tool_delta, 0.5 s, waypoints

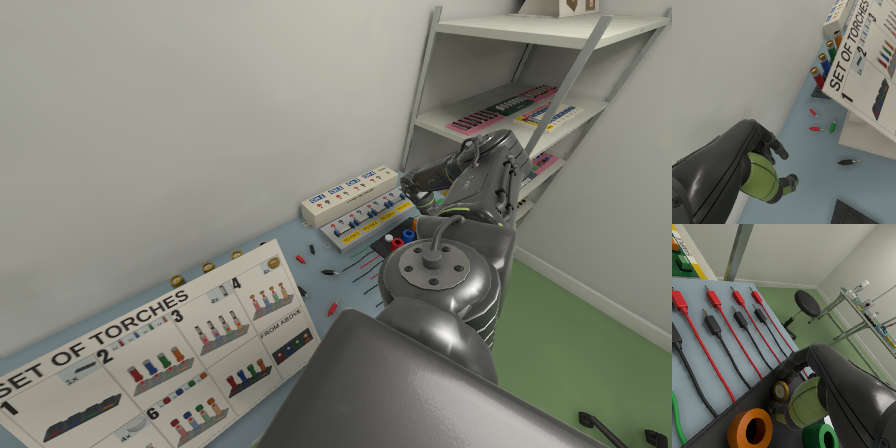R 331 603 566, 0 100 -1, 90 -1 -44, 33, tips 15 22 124, 24 70 126, 6 70 126, -10 41 66, -22 39 60. L -559 391 25, 0 100 0, -2 0 -100, 13, tips 15 -27 124, 15 -66 125, 7 -44 74, -10 -40 66, -21 -39 60. Base. Head -59 44. Camera 622, 0 70 72, 100 0 0

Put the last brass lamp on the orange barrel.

R500500500500500500489t500505500i500495500m500495500r500500499l500500500 L500500500500500500499t500500500i499500500m500500500r500500500l500500500 B500500500 E501500
